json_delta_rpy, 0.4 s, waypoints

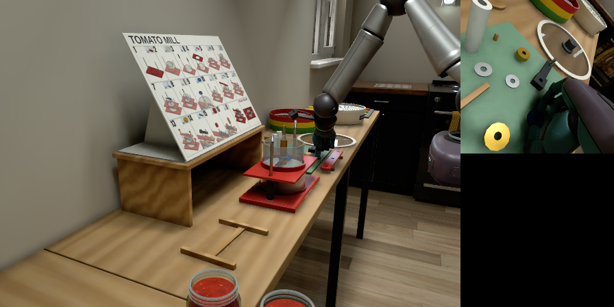R 495 -146 4, 0 0 -100, 22 -98 0, 13, tips 18 27 106, 17 65 108, 6 44 68, -10 40 60, -21 39 55. Base. Camera 195 1102 395, 44 -85 -29, -89 -46 0

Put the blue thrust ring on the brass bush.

{"arm": {"position": {"x": -0.1, "y": 10.2, "z": 22.9}, "rotation": {"roll": 0.0, "pitch": 0.1, "yaw": 1.7}, "grip": 0.00, "thumb": {"thumb_x": -0.3, "thumb_y": 3.2, "thumb_z": -1.9}, "index": {"index_x": 1.0, "index_y": -5.9, "index_z": -2.0}, "middle": {"middle_x": 0.0, "middle_y": 0.0, "middle_z": -2.4}, "ring": {"ring_x": 0.0, "ring_y": 1.3, "ring_z": -1.9}, "little": {"little_x": 0.2, "little_y": 1.0, "little_z": -1.7}}, "base": {"forward": 0.0, "left": 0.2, "turn_left": 0.0}}
